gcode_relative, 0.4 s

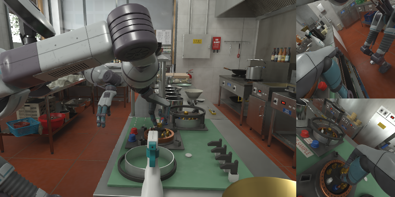R 681 152 110, 2 0 -100, 99 14 2, 12, tips 23 34 153, 24 76 155, 9 56 78. L 387 260 87, 0 0 -100, 12 99 0, 119, tips 21 37 138, 30 -151 138, 6 -152 139. Camera 530 -848 466, 8 97 -22, 100 -9 1

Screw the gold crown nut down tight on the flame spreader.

T1 G91 G1 X-0.3 Y0.7 Z-2.4 A0.0 B0.0 C0.0 S0.0
T1 M100 (thumb) -0.5 0.5 -1.2
